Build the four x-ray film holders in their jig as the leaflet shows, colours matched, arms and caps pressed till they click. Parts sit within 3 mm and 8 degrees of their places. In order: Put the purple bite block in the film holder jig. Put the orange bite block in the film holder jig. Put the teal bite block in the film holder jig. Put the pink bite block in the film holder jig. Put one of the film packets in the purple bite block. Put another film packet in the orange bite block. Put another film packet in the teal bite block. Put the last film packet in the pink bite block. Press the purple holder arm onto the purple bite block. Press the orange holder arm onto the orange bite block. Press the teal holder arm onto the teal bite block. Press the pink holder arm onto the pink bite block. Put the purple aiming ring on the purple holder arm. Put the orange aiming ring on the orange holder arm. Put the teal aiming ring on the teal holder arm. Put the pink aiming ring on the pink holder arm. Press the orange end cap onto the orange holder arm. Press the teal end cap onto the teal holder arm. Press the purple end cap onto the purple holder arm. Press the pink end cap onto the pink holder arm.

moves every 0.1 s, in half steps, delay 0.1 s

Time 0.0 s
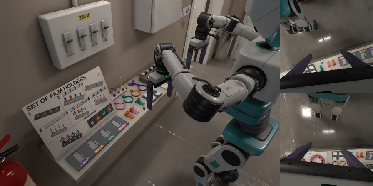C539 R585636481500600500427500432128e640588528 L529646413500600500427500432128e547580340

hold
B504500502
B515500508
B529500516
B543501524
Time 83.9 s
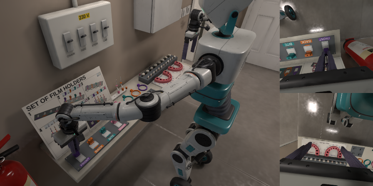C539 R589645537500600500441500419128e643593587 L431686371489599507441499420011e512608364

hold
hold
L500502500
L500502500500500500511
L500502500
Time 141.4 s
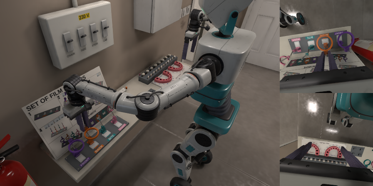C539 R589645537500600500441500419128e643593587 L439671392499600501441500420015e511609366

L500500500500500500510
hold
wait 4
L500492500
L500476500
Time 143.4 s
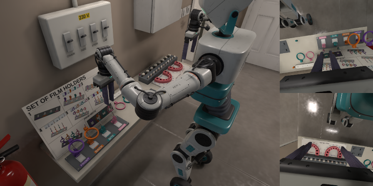C539 R589645537500600500441500419128e643593587 L470656426498600500441499420025e511606366

L567548575
L567550575
L561550578
L550552582
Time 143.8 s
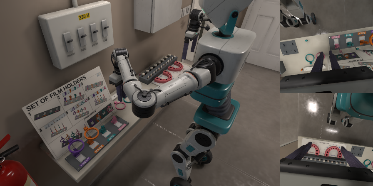C539 R589645537500600500441500419128e643593587 L485666443499600500441499420025e506611374

L525554587
L498554592
L474550591502500499500e474526587
L462548589
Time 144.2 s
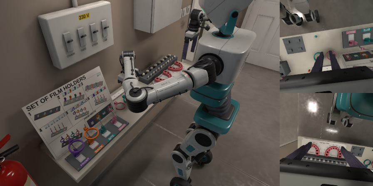C539 R589645537500600500441500419128e643593587 L488678462500600500441499420025e500618391

L455546586
L458546582
L465542564
L479536535
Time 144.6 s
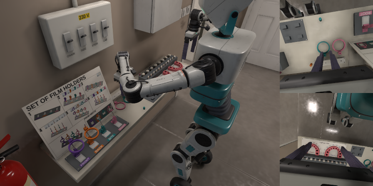C539 R589645537500600500441500419128e643593587 L479688481500600500441500419025e498623409

L491526512
hold
hold
L497498499500500500500
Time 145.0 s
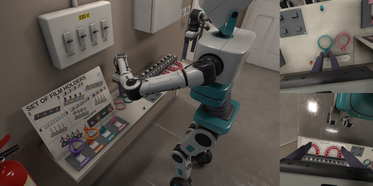C539 R589645537500600500441500419128e643593587 L478693483500600500441500420025e498625411

hold
hold
L499508498
L499518498
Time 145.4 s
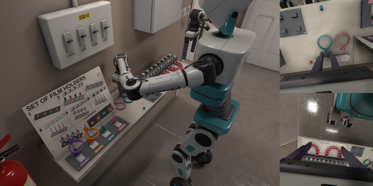C539 R589645537500600500441500419128e643593587 L477693484500600500441500420025e498625411

L499522498
L500520500
L500512500
hold
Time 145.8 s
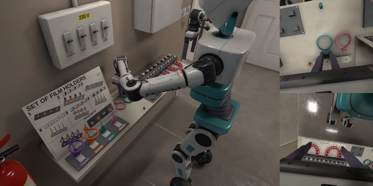C539 R589645537500600500441500419128e643593587 L477697483500600500441500420025e499626411

hold
L500500500500500500475
hold
hold
hold
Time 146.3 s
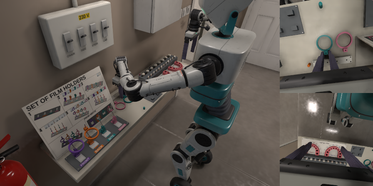C539 R589645537500600500441500419128e643593587 L477697483500600500441500419015e499626411

hold
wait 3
L501486497
L503472489
L513458462
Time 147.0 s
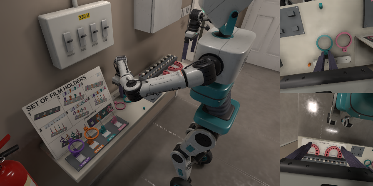C539 R589645537500600500441500419128e643593587 L477694482499600500441500420015e499625410

L526452437
L530446420e504468415
L529444414
L520442412
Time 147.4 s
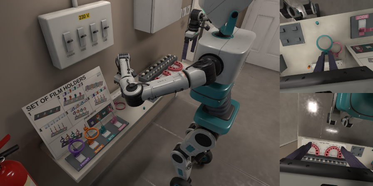C539 R589645537500600500441500419128e643593587 L483683466499600501441500420015e500619393

L504438412
L483438415499502498500
L464440419
L451442424
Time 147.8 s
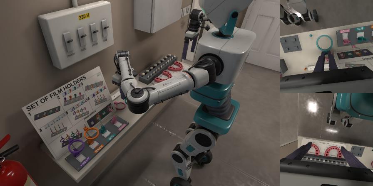C539 R589645537500600500441500419128e643593587 L480669448499600501440500420015e505612377

L446442427
L445442425
L444444424
L443450422
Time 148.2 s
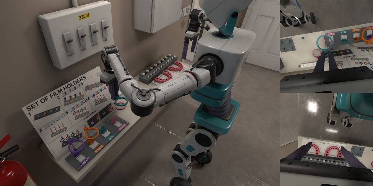C539 R589645537500600500441500419128e643593587 L469657432500600501440501420015e508607370

L440458421
L438476418498500501500
L439496420
L457524442
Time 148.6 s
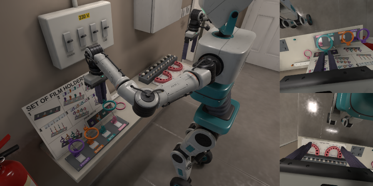C539 R589645537500600500441500419128e643593587 L456651414500600501440501420015e510605367

L476546467498502501500
L490544487
L495530496
L500514500
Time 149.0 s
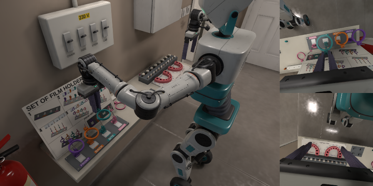C539 R589645537500600500441500419128e643593587 L452659410500600500439500421015e511606365

hold
hold
hold
L500504500
L500508500
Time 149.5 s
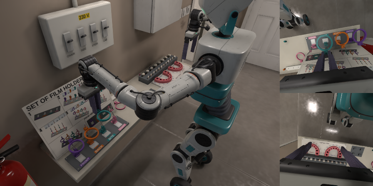C539 R589645537500600500441500419128e643593587 L452660410500600500439500421015e512607365

L502512499
L501514502
L501516502
L500514500e501494497
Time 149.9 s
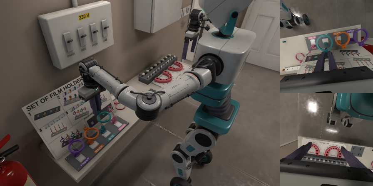C539 R589645537500600500441500419128e643593587 L453663410500600500439500421015e512607365

L500508500
hold
hold
hold
L499510498
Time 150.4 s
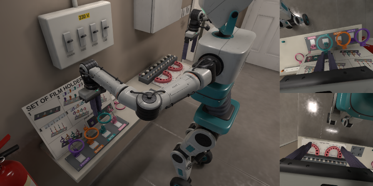C539 R589645537500600500441500419128e643593587 L453664410500600500439500421015e512606364

L500520500
L500528500
L500528500
L500522500
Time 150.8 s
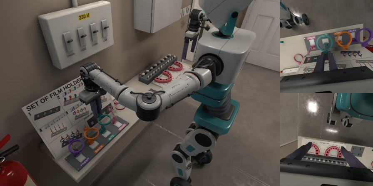C539 R589645537500600500441500419128e643593587 L453669410500600500439500421015e512607364

L500514500
L500506500
hold
hold
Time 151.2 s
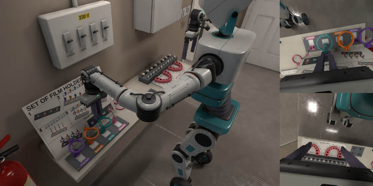C539 R589645537500600500441500419128e643593587 L453671410500600500439500421015e512607364

L500500500498500501510
hold
L500500500500500500500
hold
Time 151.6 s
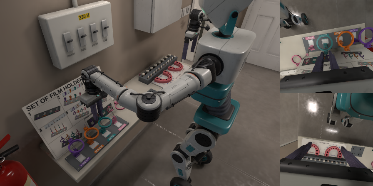C539 R589645537500600500441500419128e643593587 L453671410500600500439499421025e512607364

L500498500
L500486500
L500470500
L501448502
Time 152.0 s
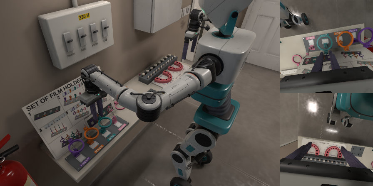C539 R589645537500600500441500419128e643593587 L453668410500600500439500421025e512607364

L506434510
L520444542502500503500
L536464574506500506500
L545482589507498508500
